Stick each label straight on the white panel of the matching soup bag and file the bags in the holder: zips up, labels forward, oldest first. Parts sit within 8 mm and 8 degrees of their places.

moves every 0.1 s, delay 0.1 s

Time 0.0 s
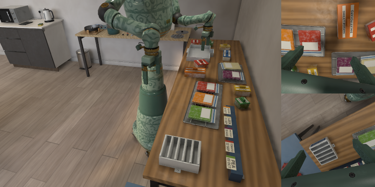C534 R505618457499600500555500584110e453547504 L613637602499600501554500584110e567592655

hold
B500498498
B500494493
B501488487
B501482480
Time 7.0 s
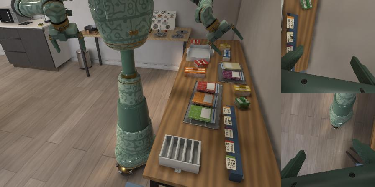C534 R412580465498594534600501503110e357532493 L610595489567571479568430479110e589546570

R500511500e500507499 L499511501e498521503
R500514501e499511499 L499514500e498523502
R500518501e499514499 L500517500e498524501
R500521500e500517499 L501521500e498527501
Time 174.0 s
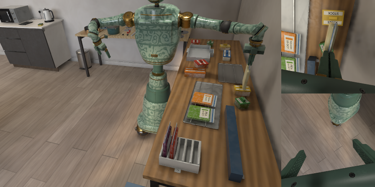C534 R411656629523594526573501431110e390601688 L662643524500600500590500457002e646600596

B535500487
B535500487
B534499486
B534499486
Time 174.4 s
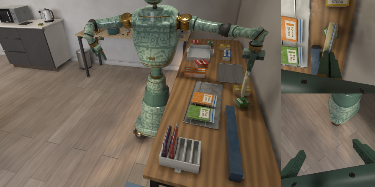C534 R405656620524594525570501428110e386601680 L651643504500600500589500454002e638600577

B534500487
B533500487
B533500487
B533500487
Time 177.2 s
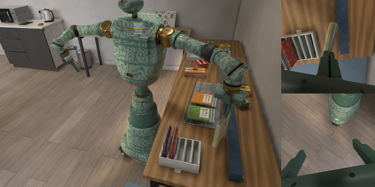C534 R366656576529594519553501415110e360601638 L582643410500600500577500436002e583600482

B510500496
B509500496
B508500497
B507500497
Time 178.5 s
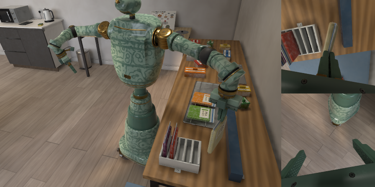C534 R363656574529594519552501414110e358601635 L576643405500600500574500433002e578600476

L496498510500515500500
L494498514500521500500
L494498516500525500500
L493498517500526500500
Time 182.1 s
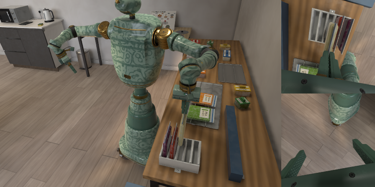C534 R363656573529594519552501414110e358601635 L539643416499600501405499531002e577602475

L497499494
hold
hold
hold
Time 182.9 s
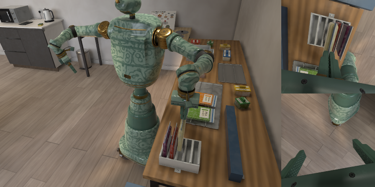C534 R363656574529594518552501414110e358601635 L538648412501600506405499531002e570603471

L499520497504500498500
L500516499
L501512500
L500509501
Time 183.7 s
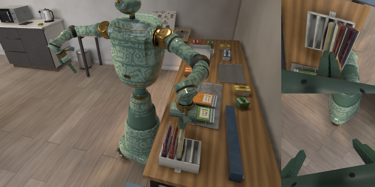C534 R363656574529594519552501414110e358601635 L537659410503599510405500531002e567608470

hold
hold
L499498498
L498500496
L498502495
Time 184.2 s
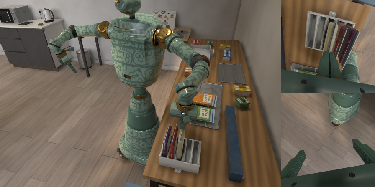C534 R363656574529594519552501414110e358601635 L537659410503599510405500530002e566608469

L498504497498500501500
L500506502496500502500
L503509507495500502500
L504513508496500502500
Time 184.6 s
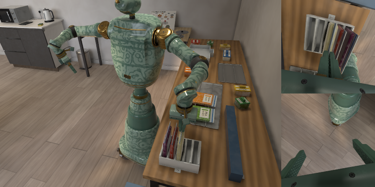C534 R363656573529594519552501414110e358601635 L537662409501600506405500530002e569609472

L503517508497500502500
L502517507498500501500
L502514506499500500500
L501510503
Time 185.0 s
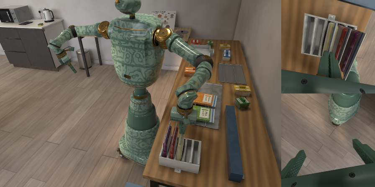C534 R363656573529594519552501414110e358601635 L538669412500600500405500531002e574611475

L501505501
L500501501
hold
hold
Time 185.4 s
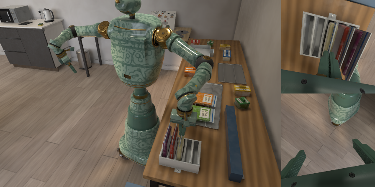C534 R363656574529594518552501414110e358601635 L538672413500600500405500531002e574611475

L500501500500500500518
hold
hold
hold
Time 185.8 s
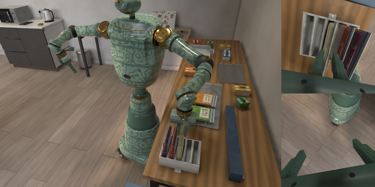C534 R363656574529594518552501414110e358601635 L538672413500600500405500531020e574611475

L501498501
L501493501
L500486500
L500477500
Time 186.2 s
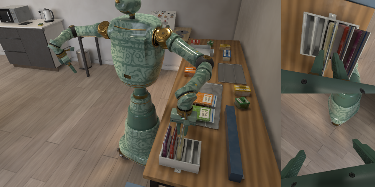C534 R363656574529594519552501414110e358601635 L538668413500600500405500531020e574610475

L500471501
L500476501
L500483500
L500491500
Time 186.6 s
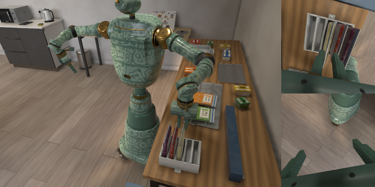C534 R363656574529594518552501414110e358601635 L538658413500600500405500531020e575607475

hold
hold
hold
B502499503
B505497508
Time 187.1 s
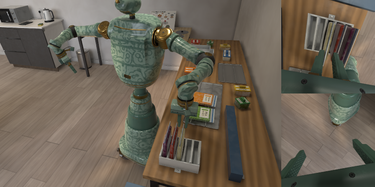C534 R362656573529594519552501415110e357601635 L539658413500600500405500530020e575607475

B508494514
B511492519
B514490525
B517488530
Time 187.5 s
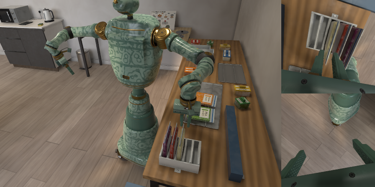C534 R358656564528594520557501418110e349601625 L542658414500600500403500525020e575607478

B520487535
B523485539
B525484543
B527483547
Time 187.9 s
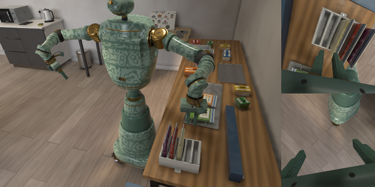C534 R350656544526594523566501425110e334601604 L551658417500600500401500513020e576607485

B529481549
B531480551
B531480553
B532480555
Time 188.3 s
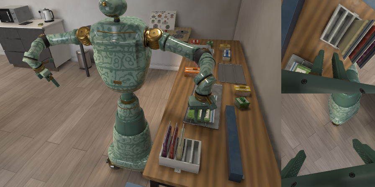C534 R342656516522594527577501436110e318601573 L561658422500600500400500497020e576607493

B532480555
B532479555
B532479554
B531480552
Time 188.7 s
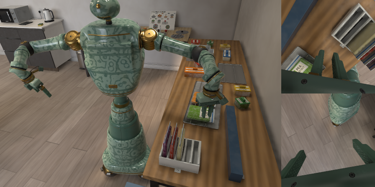C534 R340656486517594530587501450110e306601537 L571658430500600500402500481020e574607502

B530481551
B529482549
B526483545
B524484542
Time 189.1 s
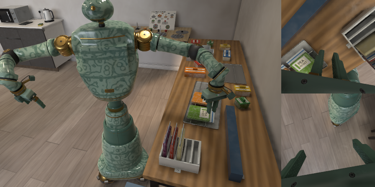C534 R343656456511594533594501465110e301601505 L580658439500600500406500465020e571607510

B522486538
B520487533
B516489528
B513491523
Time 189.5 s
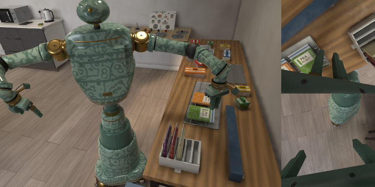C534 R346656440508594534596501473110e300601481 L584658444500600500410500457020e568607515

L500499502 B510493518
B507495512
B504498506
hold
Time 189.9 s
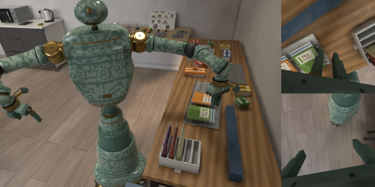C534 R348656433507594534597501477110e301601472 L585658447500600500412500453020e567607517

hold
hold
hold
hold
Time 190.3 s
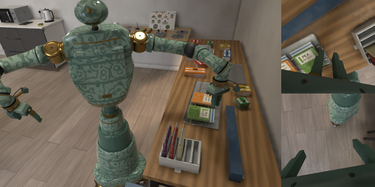C534 R348656433507594534597501477110e301601473 L586658447500600500412500453020e567607517

hold
hold
hold
L500500501500499500500
L500500501500497500500
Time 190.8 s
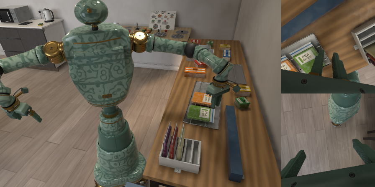C534 R348656433507594534597501477110e301601473 L586658447500600500412500452020e567607517

L501500502500493500500
L501499503500490499500
L502499504499486499500
L502500505499483499500
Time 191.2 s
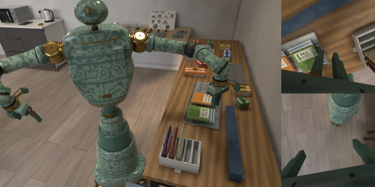C534 R348656433507594534597501477110e301601473 L586658448501600499420500440020e567606518

L502501507500480499500
L503501508499477499500
L503501508499473499500
L503501509499470499500
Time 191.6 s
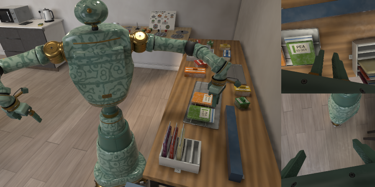C534 R348656433507594534597501477110e301601473 L587659451503600499446501416020e568605522

L503501511498468499500
L502502512498466500500
L502502513498463500500e502491514
L502503514497461500500e502490515
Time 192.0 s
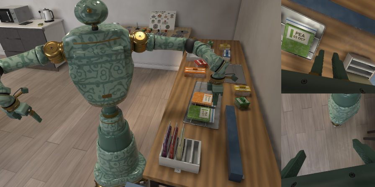C534 R348656433507594534597501477110e301601473 L588660457506600498503498400020e569601527

L502503515497459500500e502490515
L502504516497458500500
L501504516497457501500
L499505517497456502500
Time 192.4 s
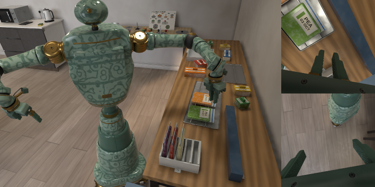C534 R348656433507594534597501477110e301601473 L588662464507600498563494423020e569598534

L499505518496455502500
L499506519496455502500
L498506519497455502500
L497505519497455503500
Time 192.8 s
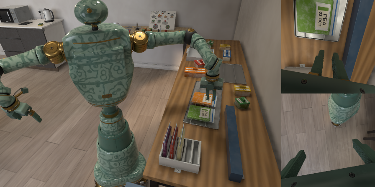C534 R348656433507594534597501477110e301601473 L587665472507600497598492481020e568593542

Re500500501 L496506519496455503500e498494517
L496506519496457503500e497495518
L495505519497457504500e497494516
L495505519498459504500e497494514
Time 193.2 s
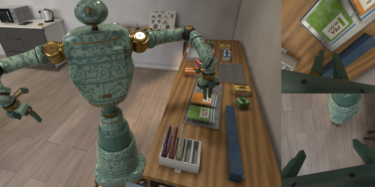C534 R348656433507594534597501477110e301601473 L585667479506600496593496538020e566590549

L494505517497460504500e496494515
L494505516497463504500e496493514
L494505516498465504500e496495514
L494504515498467504500
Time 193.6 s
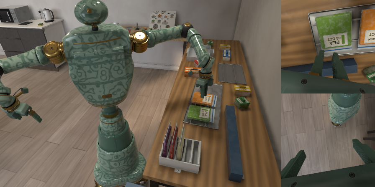C534 R348656433507594534597501477110e301601473 L582669486504600494557502582020e564588555

L493503513499469504500
L494503512499473503500
L494503510499476503500e497499508
L495502509499480503500
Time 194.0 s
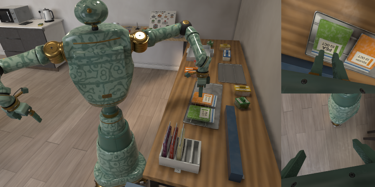C534 R348656433507594534597501477110e301601473 L578671492502600493514506599020e562586559

L496501508499483502500
L497502506500487502500
L497501504500490502500
L498500503499494501500
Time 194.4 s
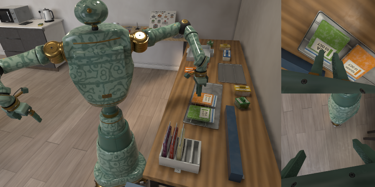C534 R348656433507594534597501477110e301601473 L577671494500600493495507600020e561584561

hold
L500500501500500500500
hold
hold
L499505500500500500540
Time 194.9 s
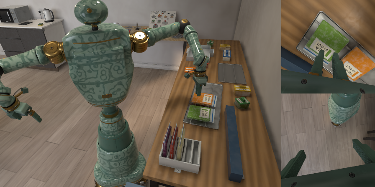C534 R348656433507594534597501477110e301601473 L577671494501600492494508600020e561584562

L498512500500500500540
L498521500500500500540
L498528501500500500540
L498531501500500500540
